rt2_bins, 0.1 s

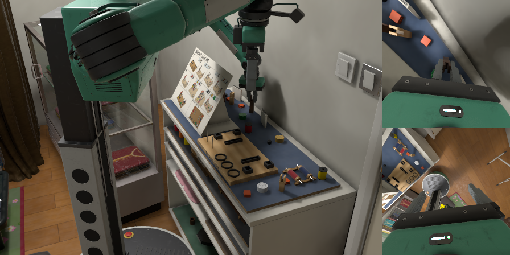R 468 -304 559, 0 0 -100, 0 -100 0, 110. L 485 564 89, 7 20 -98, 95 -32 1, 17. Base. Camera 460 -1191 911, -13 86 -49, 99 14 -2

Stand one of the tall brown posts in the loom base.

0 128 128 128 128 128 128 0 128 120 142 128 128 124 235 128 128 128
